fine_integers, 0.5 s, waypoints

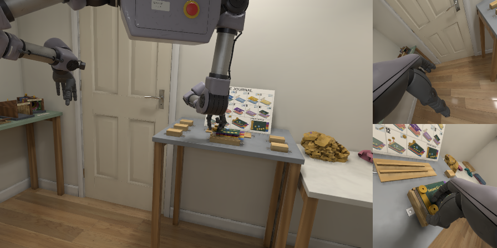R 367 -349 77, 1 0 -100, 5 -100 0, 36, tips 15 21 124, 23 72 126, 5 73 125, -11 40 65, -27 38 59. L 291 342 216, 0 0 -100, -100 0 0, 96, tips 15 12 123, 26 -105 124, 5 -106 125, -16 -106 122, -40 -102 103. Base. Camera -815 146 400, 93 -26 -24, -26 -96 7
36671,-34923,7720,31392,768,209,3625,1542,2111,12447,2272,7199,12560,500,7272,12500,-1136,4045,6501,-2708,3773,5891,29123,34248,21609,-22209,22214,-6,9600,1503,1198,12309,2592,-10543,12443,500,-10620,12530,-1612,-10633,12169,-3972,-10202,10318,0,0,0

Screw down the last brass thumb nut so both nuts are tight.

37156,-35170,9621,31353,1867,204,3598,1533,2119,12375,2270,7281,12567,500,7284,12499,-1151,4031,6544,-2719,3792,5916,29124,34247,21614,-22208,22215,-6,9600,1500,1194,12310,2592,-10540,12445,500,-10616,12531,-1611,-10632,12169,-3972,-10201,10319,11,-4,1
